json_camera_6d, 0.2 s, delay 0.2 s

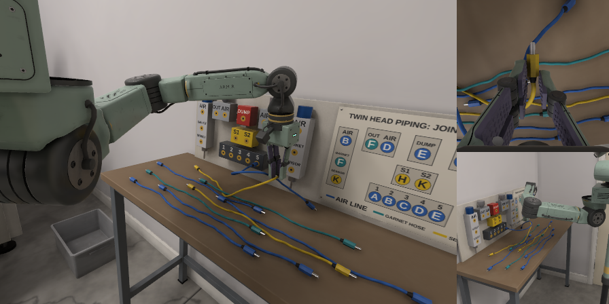R 143 57 619, 6 91 41, 66 27 -70, 14. Base. Camera 353, 8 -95 -29
{"arm": {"position": [0.143, 0.057, 0.619], "rotation": [0.747, -0.313, 0.586, 0.662, 0.269, -0.700], "gripper": 0.014}, "base": [0.000, 0.000, 0.000]}

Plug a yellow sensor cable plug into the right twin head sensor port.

{"arm": {"position": [0.158, 0.058, 0.651], "rotation": [0.632, -0.351, 0.691, 0.774, 0.246, -0.583], "gripper": 0.000}, "base": [0.000, 0.000, 0.000]}
